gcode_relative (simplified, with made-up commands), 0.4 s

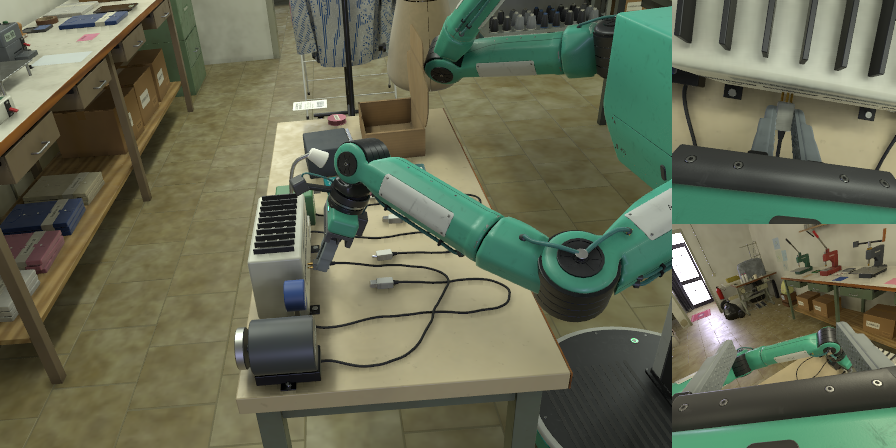R 440 -79 467, 58 81 -7, 81 -59 -6, 110. L 772 86 57, 40 -3 -92, -9 -100 0, 17. Camera 794 975 683, -5 -85 -53, -99 11 -8

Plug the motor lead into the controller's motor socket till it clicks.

T1 G91 G1 X-0.7 Y0.1 Z0.2
T2 G91 G1 X6.0 Y-0.1 Z0.3 A0.1 B0.1 C0.0 S0.0
